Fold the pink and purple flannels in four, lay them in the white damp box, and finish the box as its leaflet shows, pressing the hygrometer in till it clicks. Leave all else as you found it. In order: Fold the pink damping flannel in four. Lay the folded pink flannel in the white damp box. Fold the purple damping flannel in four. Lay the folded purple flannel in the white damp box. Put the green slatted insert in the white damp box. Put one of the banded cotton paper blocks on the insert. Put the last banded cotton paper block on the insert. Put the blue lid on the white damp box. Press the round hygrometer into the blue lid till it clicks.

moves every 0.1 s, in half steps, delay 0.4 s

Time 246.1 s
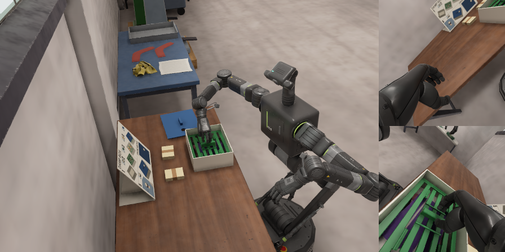C535 R507812650503600495517495402028t515525624i524568626m507568625r490542559l478541553e540760740 L584787504500600500600500496040t515481625i521426625m504425625r488425621l472424609e676775502

R428496439t501487499i500509500r500500502
R410512424i500506499m500507499r500500502l500500501
R401518416502498501500t500498500
R402524415503498503500e423494402
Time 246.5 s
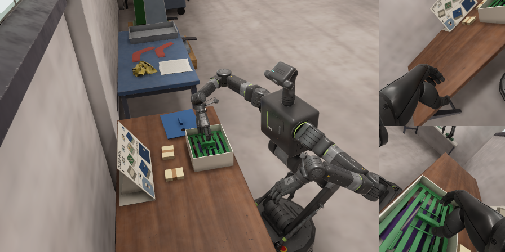C535 R504802647502600495517495402079t514500625i524594626m507593626r490541564l478540557e535757736 L584787504500600500600500496040t515481625i521426625m504425625r488425621l472424609e676775502

R405526414503498503500l501500501e428496390
R405532417502498504500e439506389
R406536419502500504500e447516382
R411542422503504503500e457524380
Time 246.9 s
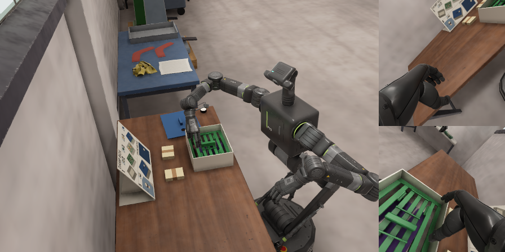C535 R486805632502600497518496402096t515490624i524603625m507603625r490541566l478540559e518756717 L583788504500600500600500496040t515481625i521426625m504425625r488425621l472424609e676775502

R419546429503506503500e469528385
R437552447502506504500e481530408
R459558465500506503500e492532435
R480554486
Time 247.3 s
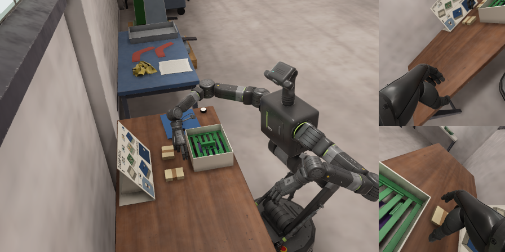C535 R469810617501600498519498402096t515491624i524603625m507603625r490541566l479540560e509757700 L583788504500600500600500496040t515481625i521426625m504425625r488425621l472424609e676775502

R491546498
R497530503
R500516503
R502504501
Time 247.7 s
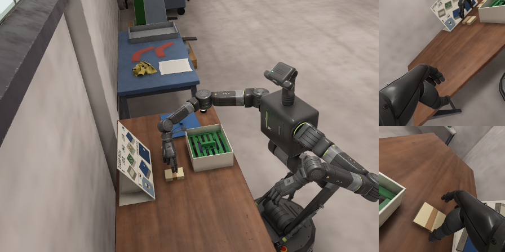C535 R456822604501600500515500401096t515491624i524603625m507603625r490541566l479540560e505764678 L583788503500600500600500496040t515481625i521426625m504425625r488425621l472424609e676775502

hold
R500500503
hold
hold
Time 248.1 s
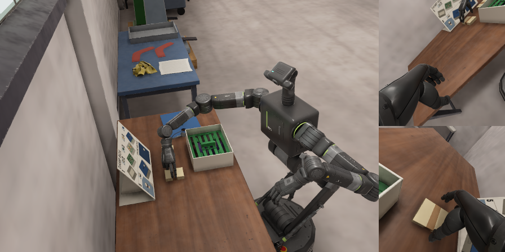C535 R455828604500600500514500401096t515491624i524603625m507603625r490541566l479540560e505767677 L583788503500600500600500496040t515481625i521426625m504425625r488425621l472424609e676775502

hold
hold
R502498504
hold
R502496504
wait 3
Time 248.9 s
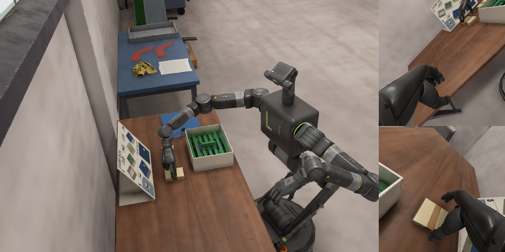C535 R455828604500600500515500401096t515491624i524603625m507603625r490541566l479540560e505767678 L583788503500600500600500496040t515481625i521426625m504425625r488425621l472424609e676775502

R500516503t500507500i500493500m500494500
R500530503t500513500i500487500m500488500
R502536501t500513500i500488500m500487500
R502528501t500502500i500499500m500498500
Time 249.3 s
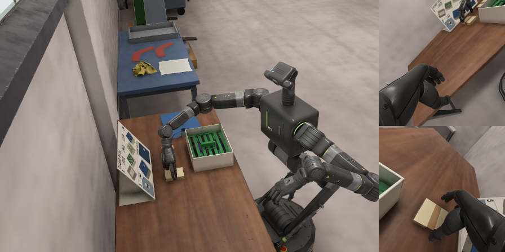C535 R455828604500600500514500401096t515491624i524603625m507603625r490541566l479540560e505767678 L583788503500600500600500496040t515481625i521426625m504425625r488425621l472424609e676775502

R502518501t500510500i500494500m500494500r500500498l500500499
Rt500519500i499490501m500490500r500500497l500500497
Rt501525499i499486500m500486499r500500497
Rr500500497
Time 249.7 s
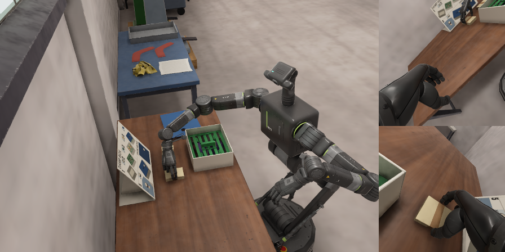C535 R455833604500600500514500401073t515503624i524591625m507591625r490541566l479540560e505770677 L583788503500600500600500496040t515481625i521426625m504425625r488425621l472424609e676775502

Rr500500497l501501498
R500496503t501523498r500500497l501501498
R500484503m499489499r500500497l501501498
R500466503r500500497l500500498
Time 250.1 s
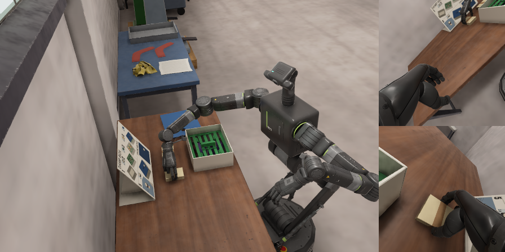C535 R456835604500600500514500401069t515505625i524589626m507589625r490541563l479540557e505771677 L583788503500600500600500496040t515481625i521426625m504425625r488425621l472424609e676775502

R500448500e498468509
R503438503r500501497l500500498e497462510
R509430508
R520424517
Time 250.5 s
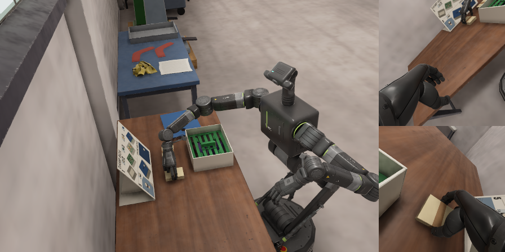C535 R455833604500600500514500401069t515506625i523589626m506589625r490541560l479541554e505770677 L583788503500600500600500496040t515481625i521426625m504425625r488425621l472424609e676775502

R541420529500502500500i500488500r499501499l500501499
R562416544e519448589
R584420552500498500500e530448601
R600432555498492499500e535462598
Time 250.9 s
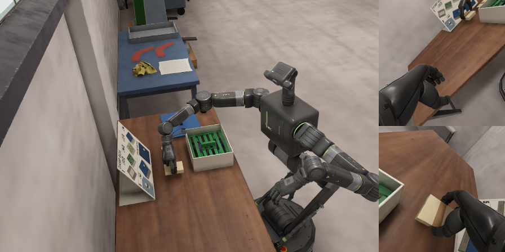C535 R457821605500600500514500401069t515506625i523589626m506589625r490541557l479541552e505764680 L583788503500600501600500496040t515481625i521426625m504425625r488425621l472424609e676775502

R613450556498490499500e541474594
R623466556501492498500
R627476557
R624482555500502497500
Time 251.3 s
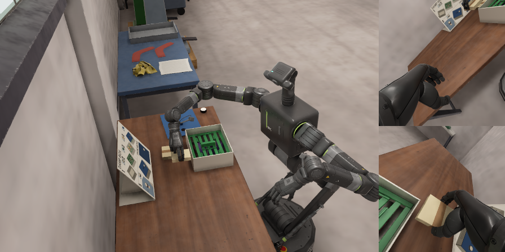C535 R473804615499600500516500401069t515506625i524589626m506589625r490542556l478542551e510753701 L583788504500600500600500496040t515481625i521426625m504425625r488425621l472424609e676775502

R608494549
R586508538500504497500
R553520524501502498500
R525524511e513504516
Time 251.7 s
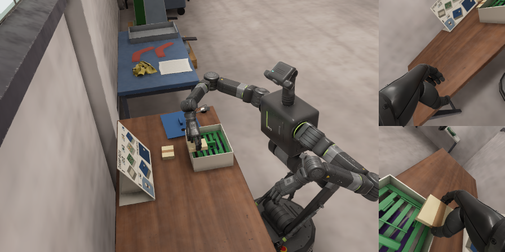C535 R498798626499600500518500402069t515506625i524589626m506589625r490542556l478542551e521751720 L583788504500600501600500496040t515481625i521426625m504425625r488425621l472424609e676775502

R506518502e503498505
R500508500
hold
hold
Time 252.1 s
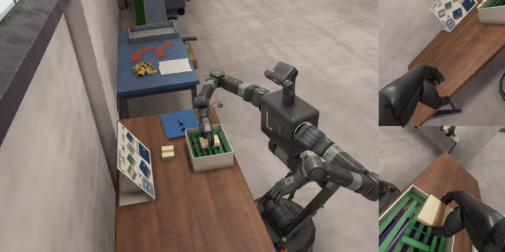C535 R510802632500600500516500401069t515506625i524589626m506589625r490542556l478542551e527753728 L584788504500600500600500496040t515481625i521426625m504425625r488425621l472424609e676775502

hold
R499500502
R499508502
R500526500
R502544501
R500556503
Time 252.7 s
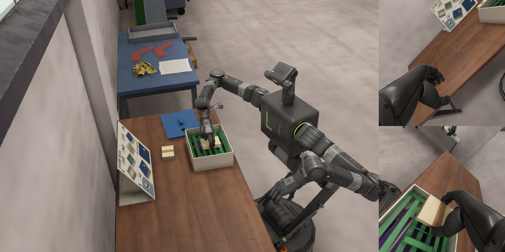C535 R510803632500600500517500401069t515506625i524589626m506589625r490542556l478542551e527753728 L583787504500600500600500496040t515481625i521426625m504425625r488425621l472424609e676775502

R499558502
R499550502
R500536500
R500524500
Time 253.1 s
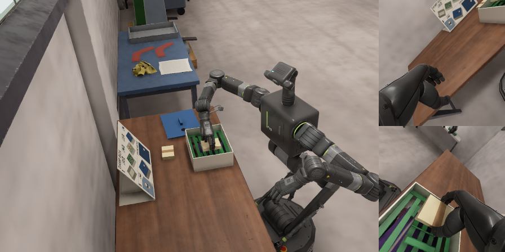C535 R511809632500600500517500401069t515506625i524589626m506589625r490542556l478542551e527755728 L583788504500600500600500496040t515481625i521426625m504425625r488425621l472424609e676775502

R498514499
hold
hold
hold
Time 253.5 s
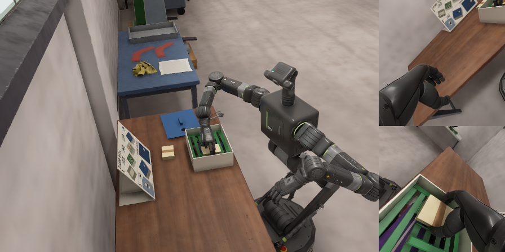C535 R511818632500600500517500401069t515506625i524589626m506589625r490542556l478542551e527758728 L583788504500600500600500496040t515481625i521426625m504425625r488425621l472424609e676775502

hold
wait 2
R497500500
hold
hold
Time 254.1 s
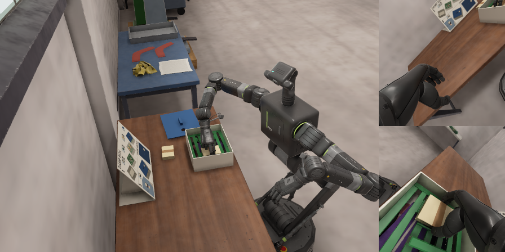C535 R511820632500600500517500401069t515506625i524589626m506589625r490542556l478542551e526758727 L583788504500600500600500496040t515481625i521426625m504425625r488425621l472424609e676775502

R500498500
hold
Rt500512500i499494500m500494500
R500496500t500499500i500499500m500499500
R500492500i500501500m500501500
R499488502t500499500i500502500m500502500
R499476502t500499500i500503500m500503500
R499462502t500498500i500503500m500503500
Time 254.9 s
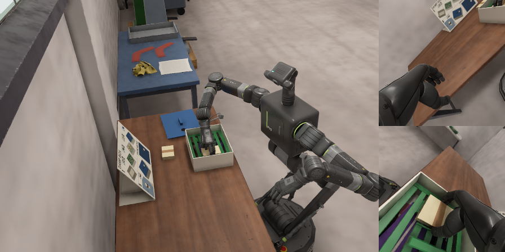C535 R511820632500600500517500401069t515505625i524589626m506590625r490542556l478542551e526758727 L583788504500600500600500496040t515481625i521426625m504425625r488425621l472424609e676775502

R500452500t500492500i500508500m500508500r500498502l500499501e503482503
R498454499t500488499i500509500m500511500r500498506l501497503e502482501
R494456500i500508500l501498505e503484503
R490454502500504500500l500499503
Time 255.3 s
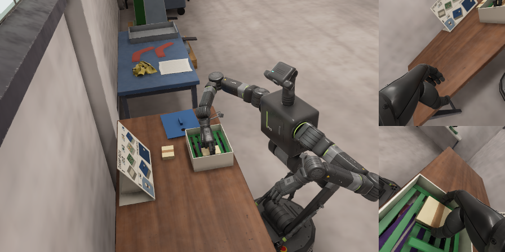C535 R511816632500600500517500401075t515502625i524592626m506593625r490542556l478542551e527757728 L583788504500600500600500496040t515481625i521426625m504425625r488425621l472424609e676775502

R475458508500516500500r500500502l500500502
R456474515498530499500r500500502l500500502
R437490522498542499500
R423504526500550500500r500500502
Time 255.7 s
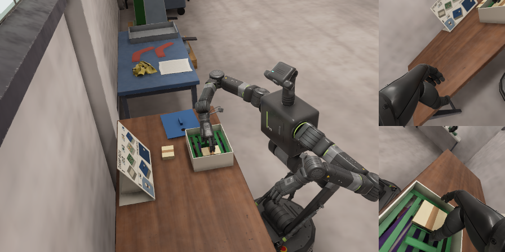C535 R510807632500600500516500401096t515491624i524602625m506603626r490540562l479539555e527755728 L583787504500600500600500496040t515481625i521426625m504425625r488425621l472424609e676775502

R417510527500556500500r500500502l501500502
R412512527500558500500
R410510529500558500500
R410508529502558501500e492492494
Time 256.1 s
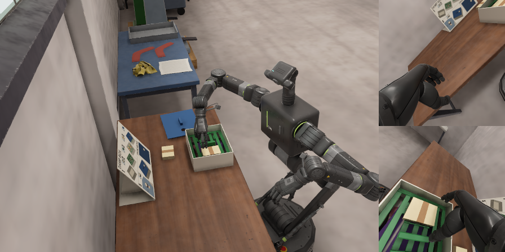C535 R501803635500600499494499400096t515490624i524603625m506603625r490540564l478539558e529754730 L584788504500600500600500496040t515481625i521426625m504425625r488425621l472424609e676774502

R412508530502558501500e489490491
R412506530500558500500e486492483
R413510529500556500500e483498480
R416514529502558501500e478496476
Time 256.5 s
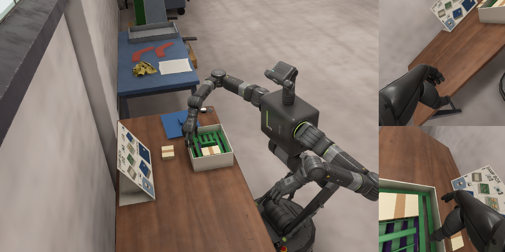C535 R483805640501600499455500411096t515490624i524603625m506603625r490540566l479539559e530754731 L583788504500600500600500496040t515481625i521426625m504425625r488425621l472424609e676774502

R421524528502558501500e475496471
R426530526500558500500
R431536523500556500500
R438542521502552501500
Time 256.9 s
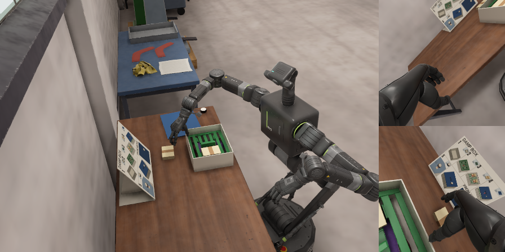C535 R463808647501600500420500440096t515490624i524603625m506604625r490540566l479539559e526753727 L583787504500600500600500496040t515481625i521426625m504425625r488425621l472424609e676775502

R450548516502542501500
R467556511500530500500
R482556506500516500500
R492548504
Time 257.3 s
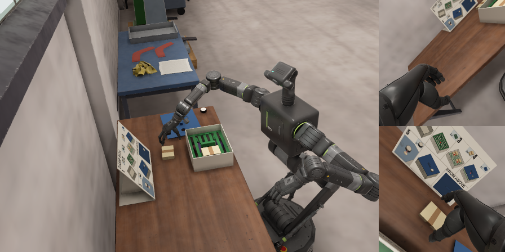C535 R450813651501600499404500471096t515490624i524603625m506604625r490540566l479539559e522753722 L583787504500600500600500496040t515481625i521426625m504425625r488425621l472424609e676775502

R499534502
R502518501
Re500496500
hold
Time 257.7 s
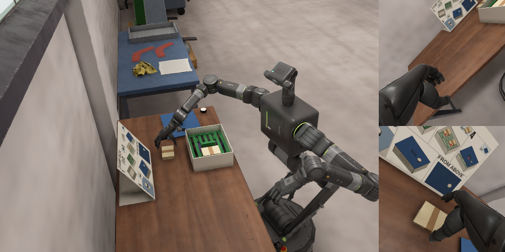C535 R444826653501600500401501489096t515490624i524603625m506604625r490540566l479539559e517757715 L583788504500600500600500496040t515481625i521426625m504425625r488425621l472424609e676775502

hold
hold
hold
R499514502500502500500t500509501i500495500m500495500
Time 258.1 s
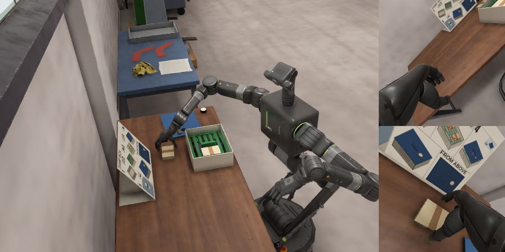C535 R444828654500600500401500489096t515490624i524603625m506604625r490540566l479539559e517758715 L583788504500600500600500496040t515481625i521426625m504425625r488425621l472424609e676775502

R499530504502504501500t500514501i500490500m500489500
R500536503t500514501i500489500m500488500
R500530503t500504500i500491500m500489500
R502516501i500496500m500495500
Rt500501500i500501500m500500499
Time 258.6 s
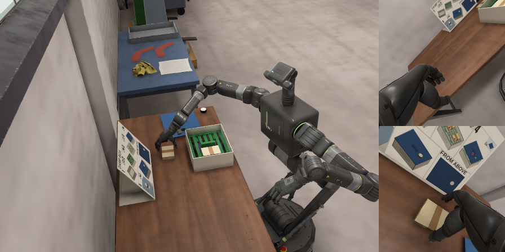C535 R444830654500600500401500490090t515495624i524599626m506601625r490540566l479539559e516758714 L583788504500600500600500496040t515481625i521426625m504425625r488425621l472424609e676775502

R500500500t500511500i500498500m500498500r500500499l500500499
Rt501520499i499493500m500494499r500500497l500500497
Rt501523498i499490500m500489499
R500496500t501521499i499489500r500500497
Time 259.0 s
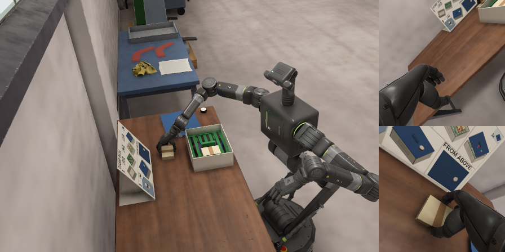C535 R444835654500600501400500491073t515502625i524590626m506590625r490540566l479539559e516760714 L583788504500600500600500496040t515481625i521426625m504425625r488425621l472424609e676775502

R500482500t501522498i500487500m500487499r500500497l501501498
R500466500l501501498
R500448500r500500497l501501498
R502438501500498500500i499488500r500501497l500500498e508472509
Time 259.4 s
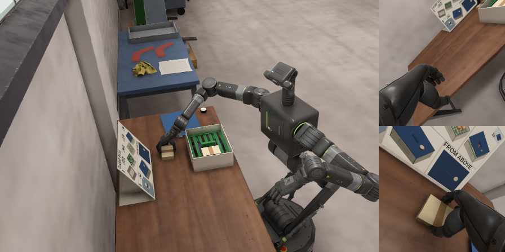C535 R444835654500600501400500491069t515506624i523590625m506590625r490540563l479539557e516760714 L583788504500600500600500496040t515481625i521426625m504425625r488425621l472424609e676775502

R509432502500492500500t500521499i499489500m499489499l500500498
R517434504500484500500t500520499i499490500r500501497l500500498
R533442507500470500500l500501498
R545442509500456500500t501520499r500501498
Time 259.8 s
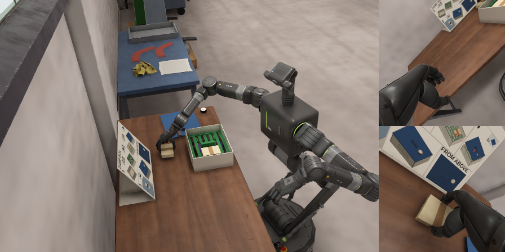C535 R444830654500600500400500491069t515506624i524589625m507590625r490540560l479540555e517758715 L583788504500600500600500496040t515481625i521426625m504425625r488425621l472424609e676775502

R555444512500448500500r500501499l500501499
R558448512498444499500
R561452512498442499500
R563458512500440500500t501521499m500489499r500502499
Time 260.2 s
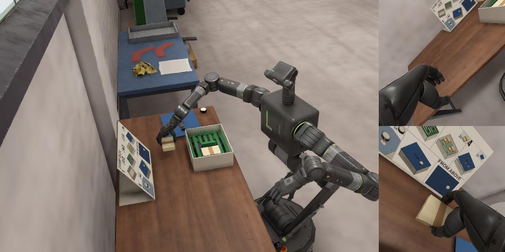C535 R449815655499600501403500475069t515506624i524589625m506589625r490541557l478541552e523753723 L583788504500600500600500496040t515481625i521426625m504425625r488425621l472424609e676774502

R566464511500440500500
R566472511500440500500
R568476513500442500500
R571478515501442498500
